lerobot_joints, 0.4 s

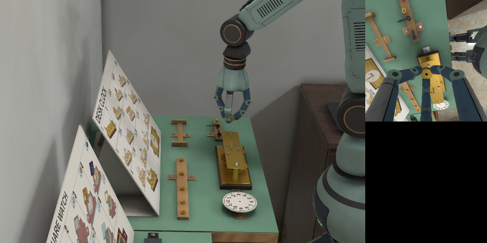R joints 23 -5 129 6 46 -163, 287 -123 919, 1 0 -100, -71 70 0, 19, tips 0 -17 146, 16 9 146, -15 9 146. Torso joints 166. Base. Camera 469 1387 1687, -3 -89 -46, -100 1 4
{"j1.pos": 23.3, "j2.pos": -5.3, "j3.pos": 128.7, "j4.pos": 6.4, "j5.pos": 46.3, "j6.pos": -162.6, "grip.pos": 14, "thumb_x.pos": 0.0, "thumb_y.pos": -16.9, "thumb_z.pos": 146.3, "index_x.pos": 16.0, "index_y.pos": 9.5, "index_z.pos": 146.2, "middle_x.pos": -15.1, "middle_y.pos": 8.9, "middle_z.pos": 146.3, "t1.pos": 166.0, "forward.pos": 0.0, "left.pos": 0.0, "turn_left.pos": 0.0}

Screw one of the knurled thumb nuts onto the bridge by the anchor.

{"j1.pos": 22.5, "j2.pos": -4.5, "j3.pos": 130.9, "j4.pos": 6.6, "j5.pos": 43.4, "j6.pos": -165.7, "grip.pos": 3, "thumb_x.pos": 0.0, "thumb_y.pos": -0.2, "thumb_z.pos": 137.5, "index_x.pos": -5.5, "index_y.pos": -2.7, "index_z.pos": 132.5, "middle_x.pos": 5.0, "middle_y.pos": -3.8, "middle_z.pos": 133.4, "t1.pos": 166.0, "forward.pos": 0.0, "left.pos": 0.0, "turn_left.pos": 0.0}
